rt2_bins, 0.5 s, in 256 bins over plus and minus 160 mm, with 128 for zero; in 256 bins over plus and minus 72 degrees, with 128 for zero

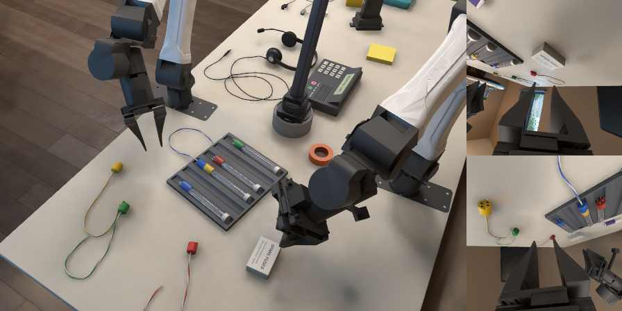R 285 -217 89, 43 51 -75, -74 67 3, 31. L 361 123 93, 35 -61 -71, 83 56 -6, 31. Camera 722 209 724, -58 -30 -75, -47 88 0

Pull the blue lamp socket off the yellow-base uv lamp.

0 102 175 117 120 131 162 149 82 40 116 141 133 68 147
